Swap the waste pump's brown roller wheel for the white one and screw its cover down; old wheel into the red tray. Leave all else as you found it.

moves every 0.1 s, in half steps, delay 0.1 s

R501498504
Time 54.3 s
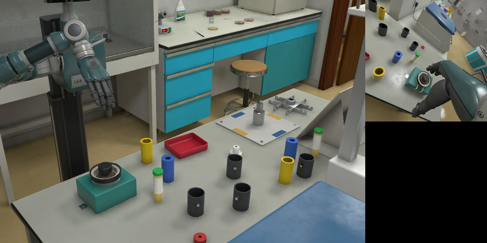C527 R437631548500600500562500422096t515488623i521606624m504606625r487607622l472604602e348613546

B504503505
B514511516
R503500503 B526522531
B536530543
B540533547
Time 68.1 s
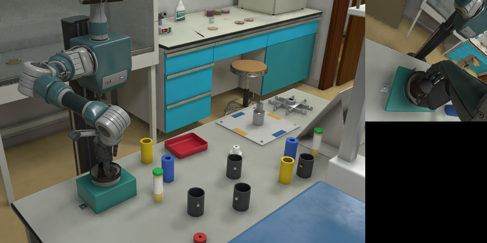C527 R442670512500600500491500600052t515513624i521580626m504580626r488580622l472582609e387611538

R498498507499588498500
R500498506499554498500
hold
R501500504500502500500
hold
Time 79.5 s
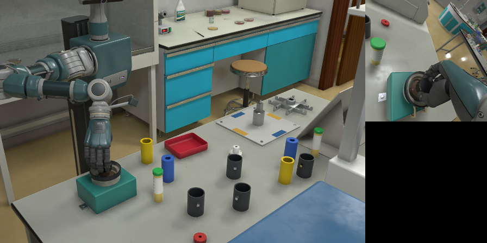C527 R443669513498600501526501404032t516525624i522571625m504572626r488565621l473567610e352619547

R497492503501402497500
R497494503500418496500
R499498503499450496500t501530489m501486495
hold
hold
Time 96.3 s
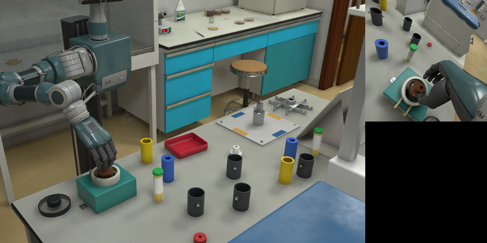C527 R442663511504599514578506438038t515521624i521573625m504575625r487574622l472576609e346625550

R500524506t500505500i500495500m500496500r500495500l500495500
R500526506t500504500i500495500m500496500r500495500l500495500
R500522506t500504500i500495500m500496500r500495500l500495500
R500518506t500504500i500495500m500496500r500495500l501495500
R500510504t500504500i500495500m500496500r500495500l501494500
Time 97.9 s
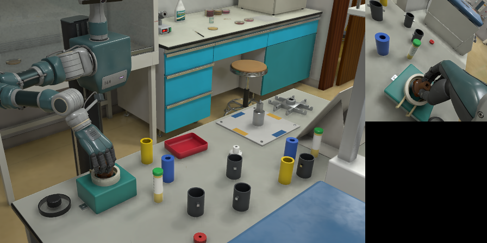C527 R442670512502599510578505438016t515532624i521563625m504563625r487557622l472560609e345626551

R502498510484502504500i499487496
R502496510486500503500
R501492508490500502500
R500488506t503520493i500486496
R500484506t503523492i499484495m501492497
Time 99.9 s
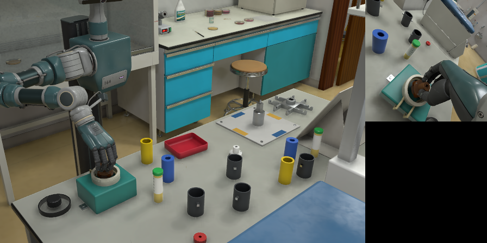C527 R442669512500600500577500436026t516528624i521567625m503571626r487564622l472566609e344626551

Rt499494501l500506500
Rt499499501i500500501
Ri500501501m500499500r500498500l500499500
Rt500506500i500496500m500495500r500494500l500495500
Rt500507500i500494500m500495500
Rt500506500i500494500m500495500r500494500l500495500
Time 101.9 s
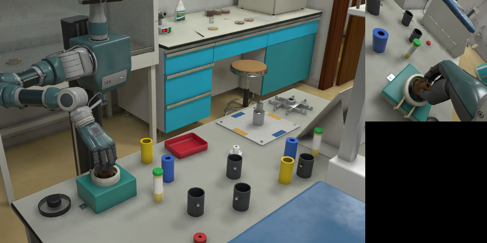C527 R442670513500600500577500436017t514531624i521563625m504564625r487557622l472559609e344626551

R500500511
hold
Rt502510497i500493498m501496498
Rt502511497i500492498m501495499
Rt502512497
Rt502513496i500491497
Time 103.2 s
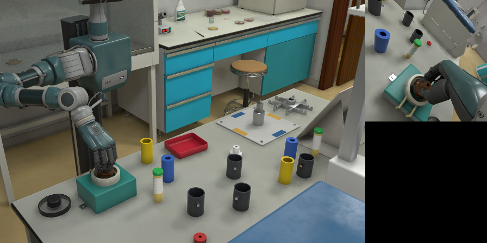C527 R443670514500600500577500437014t514534624i520561625m503565626r487557622l472559609e344626552

R497478503i500479491m502485494
R500474504
R500470504t505535482m501487494
R502468506
R502470506
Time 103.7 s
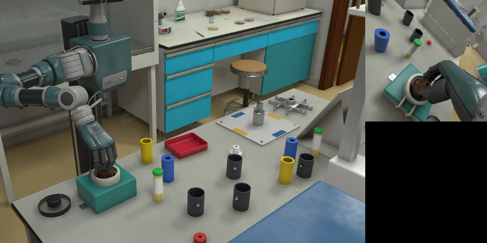C527 R442669514499600501577501436013t516536623i524561626m504567627r487557622l472559609e344626552

hold
hold
R504474505493500498500t504533482i495479491m501482493r500497500l501497500
R505474507488500498500
R503476507487500499500
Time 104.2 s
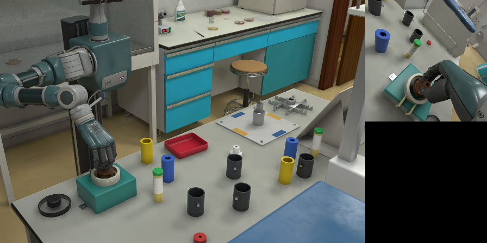C527 R442668514499600499577500436011t515538623i521560625m503568628r487556622l472558610e343626552

R500480506487500501500
R500480506487500501500
R501480508487500501500t506534482i500478491m502480492
hold
Rt502525486r501498499l500499500
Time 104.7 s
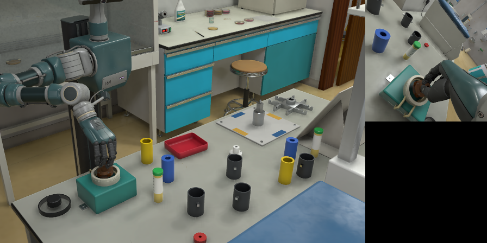C527 R443665515500599488577493437000t517548619i516556624m504558624r487555622l473556609e343626552

Ri504481492m500494498r500498499l500498500
Ri504480492
Rt498492506i501497501m500502504r500497500l500498500
Rt499488507i496498501m500502504l500498500
Rt500490506i498495500m500500503
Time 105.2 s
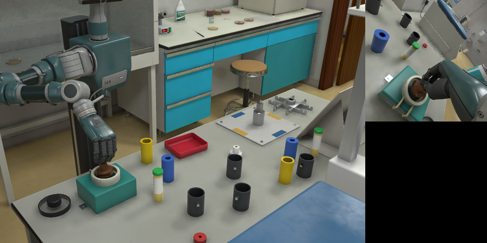C527 R442665515499599488577494437000t516553620i523557626m504550623r487552621l473554610e343626552

Rt501502499i498488496m500499500
R501500502500500500500t503516491i498480492m500495497
Rt505527483i497474488m501492495
hold
Ri495479490
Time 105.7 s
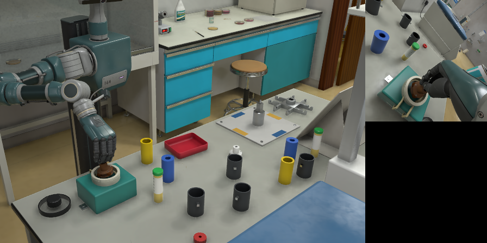C527 R443665515499599488577493437000t515555619i523553626m504549624r488551621l473553609e343626552

Rt505523485i496479489
R500498504
R497494503501500497500t504515490i497484492m500497497r500504501l499504500
R496490501502502495500t501491500i499502499m499509501r500509500l499509501
R496486500503502492500t500471504i500519502m499522503r500519500l499521500
R494486500505502491500t499465505i501519502m498526504r500521500l500517500
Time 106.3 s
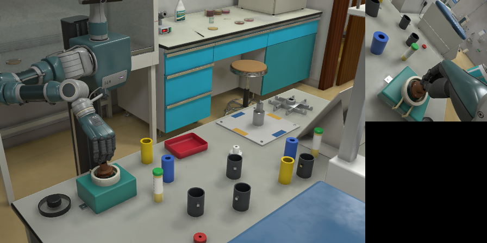C527 R442664515502599490577492436000t515549619i523559626m503557624r488560622l471563610e342627553

R493490498505502491500t499469504i499518500m500519501r500515500
R494496500503500492500i499508499r500507500l501507499
R496498500503500492500t500494500
R496500500506502493500t500498501i499501500r500501500
R496498500506502493500
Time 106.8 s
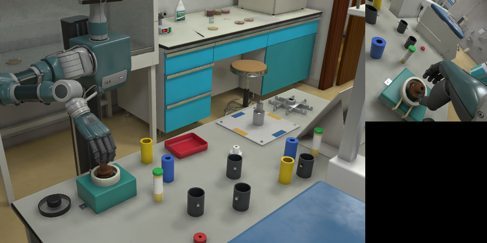C527 R441663514510599495575490435043t514518624i522576626m503576625r487575622l472578609e339628555

R496498500503502492500t501500501i499499499
R494498500503502492500
R494500500503502492500
R496500500502500495500
R499498503501500497500
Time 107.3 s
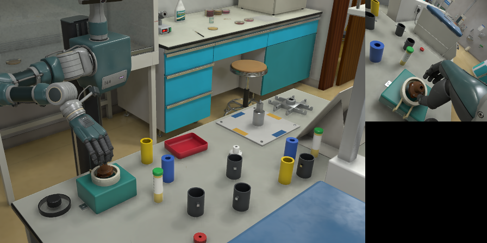C527 R440663513515599498574487434043t515518624i521575625m503576625r487576622l472578609e337629557

hold
hold
R501510504t500501500i500499500m501499500r500498500l500498500
R503520503t500505500i500495500m501495500r500495500l500494500
R503526503m500495500r500494500
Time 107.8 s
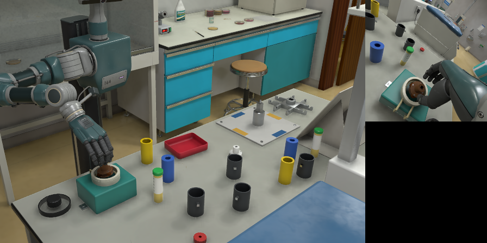C527 R440665513516599498573487433040t515519624i521573625m504574625r487574622l472575609e337629557

R505526502t500505500i500495500m500495500r500494500l500495500
R503520503t500504500i500495500m500495500r500494500l500495500
R503514501t500504500i500495500m500495500r500494500l500495500
R501508502t500504500i500495500m500495500r500494500l500495500
Rt500504500i500495500m500495500r500494500l500495500
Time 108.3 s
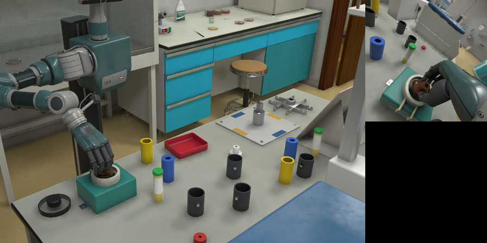C527 R441670513516599498573487433023t515527624i521565625m504565625r487563622l472566609e337629557

Rt500505500i500495500m500495500r500494500l500495500
Rt500505500i500500499m500495500r500494500l500495500
Rt500502500i500501500m500499500r500494500l500495500
Rt501509497i499493498m500497498r500498500
Rt501517494i499488497m500495497
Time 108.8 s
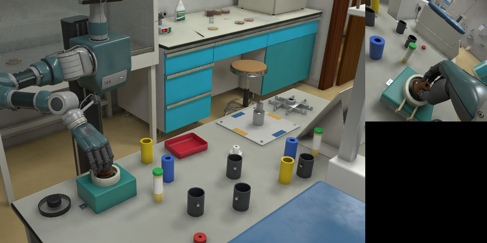C527 R441670513516599498573487433018t515530624i521564625m504563626r487555622l472559609e337629557

Rt501515495i500489497
Rt501517495i500489497m500494498
hold
R501498504500500504500t502519494i499488496m501493498l500499500
R503498503502500510500i499487496
R507498502502500516500t502519493
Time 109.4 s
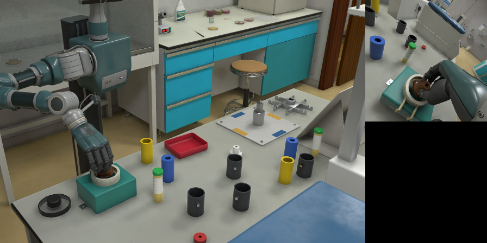C527 R441670513514599498574489433016t515531624i522563626m504562626r487556622l472558609e339628556

R507498502502500516500t502520493m500493497
R508498503502500516500t502521493
R506498504501500514500t502524491i499486495m500492497
Rt503526490i499485495
R501498504
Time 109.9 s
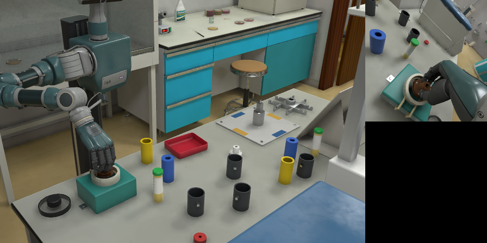C527 R442670513500600500574500433016t515531624i522562625m503561625r487556622l472558609e344626551

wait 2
R501496504
R501492504
R501490504
R501488504
hold
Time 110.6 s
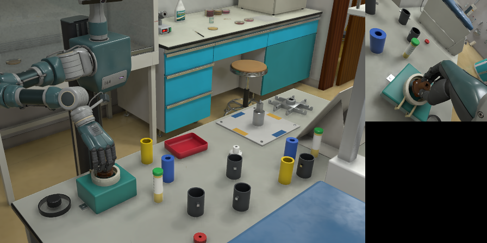C527 R442669513500600500574500433016t515531624i522562626m503562626r487556622l472558609e344626551

R501488504
hold
hold
R501494504
R501500504
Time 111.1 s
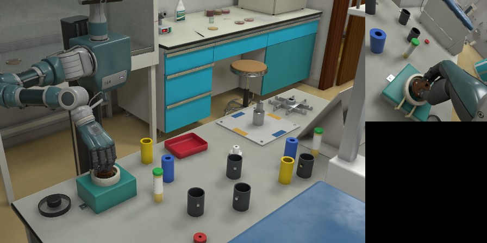C527 R442669513500600500574500433016t515531624i522562626m503562626r487556622l472558609e344626551

R500504504
R500510504
R500514504
R500516504
R499516503t504524491i498484494m501492496
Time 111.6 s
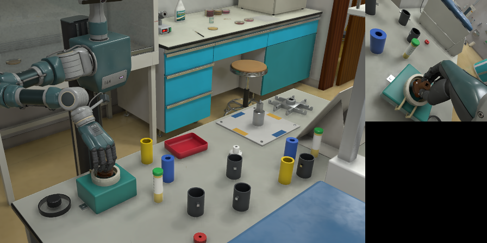C527 R442670513501600499574499433015t515532624i522562626m503561626r487556622l472558609e344626551

hold
R497512503
hold
Rt503529488i499481493m501491496
R497500503t504532486i499479492m501490496
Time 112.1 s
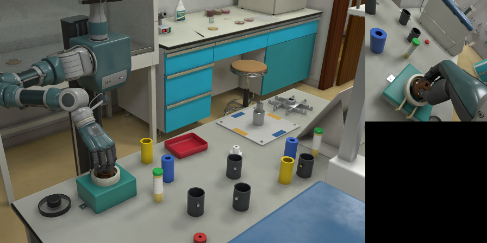C527 R443670513501600499575499433015t516532624i520562626m504561625r487556622l472558609e344627551

R497490503t504533485i499479491
R499478503i500478491
R499468503m501489495
R500468504
R502470506
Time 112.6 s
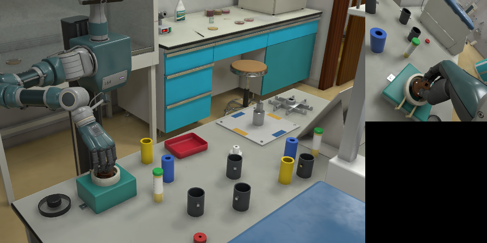C527 R442670513499600501574501433015t516532624i523563626m504562626r487556622l472558609e344627551

hold
hold
R502472506t504535483
R502470506t504536481i497477490
R502468506t504539480i497474489m501485494r500497500l500497500
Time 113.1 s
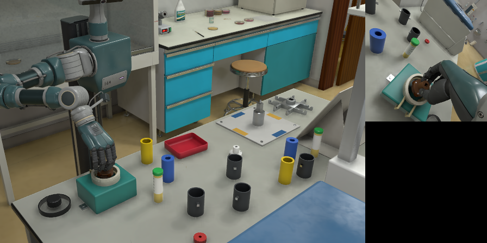C527 R442669513499600500574501433015t516533624i523563626m504562626r487556622l472558609e344626551

R502468506
R501468504
R500474504
R496494500
R497494499
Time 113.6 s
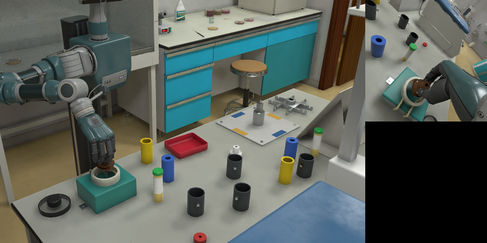C527 R443663513501600499575499433014t519533624i517564626m504560626r487553622l472555609e345626551

R498486501
R500480504
R500484504t499538480i503472489m501488494
hold
hold
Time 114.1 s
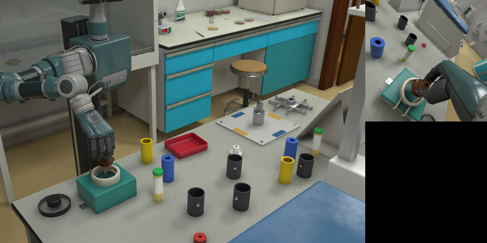C527 R442659513500600500574500433014t519533624i520564626m504560626r487553622l472555609e345625551

Rt498538481
R502500506500498500500t499535483i498474489m501487494
R514500518t500530487i498477491m501487495
R527502537500496500500t502527489i501478492m501488495
R550502560500492500500t501525490i505480493m502489496
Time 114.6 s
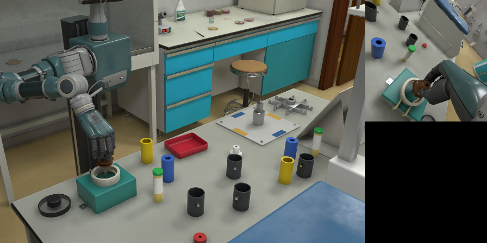C527 R444660515500600500575500434015t514533624i517564626m503562626r487553622l472555609e347625550

R566504579500490500500t501523491i502481494e541484477
R579506591500490500500t501522492i499483494e557476471
R583506596498488501500t502521493i498485495m500489496e565476468
R584506598500488500500t503521493m500490496e576476468
R583506601500488500500t504521493e587476470
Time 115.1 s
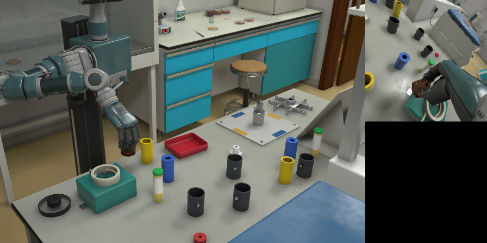C527 R465662539500600500582500442016t513531624i522562626m504562627r487553622l472555609e363619542

R583506601500488500500e595476473
R585506600500488500500e605478478
R584506598500488500500t504521493i498486495e610478484
R584506598502488499500e616478495
R582508599502488499500t504521493
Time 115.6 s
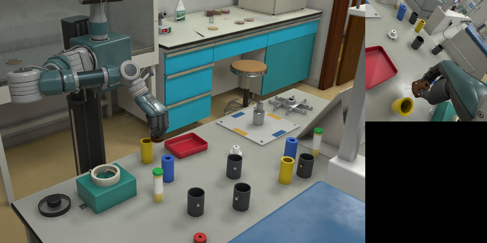C527 R485664562499600500587500451016t514531624i522562626m504562626r487553622l472555609e392612537

R581506597499488498500m500492497
R577506592499488498500
R569506582500490500500
R550508562500492500500
R531514541
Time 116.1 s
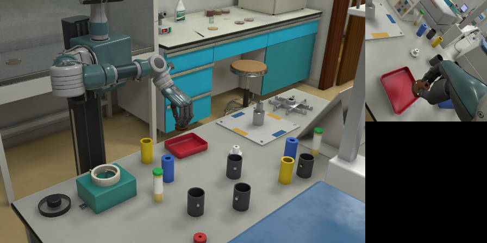C527 R505666585499600500591501459016t516531624i521562626m503561626r487553622l472555609e420611542

R514536518499496498500
R503558507500494500500
R499562503502494499500
R501548502500494500500
R499526503t504521493
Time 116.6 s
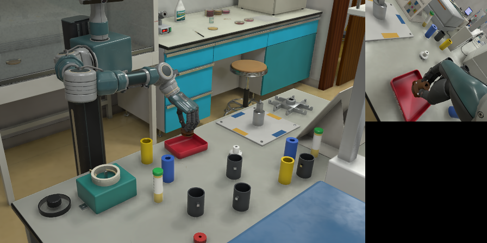C527 R507678588500600500593500464015t516531624i521562626m503561626r487553622l472555609e423618542

hold
hold
hold
R501512502
R501528502e502510499
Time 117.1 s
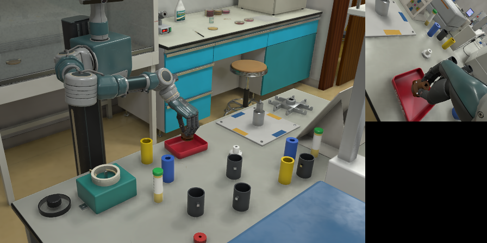C527 R507680588500600500594500465015t518531625i521562626m503560626r487553622l472555609e423619542

R499540503t501520493m501495498
R499540503499500498500
R500534504
R499524503
R501512502
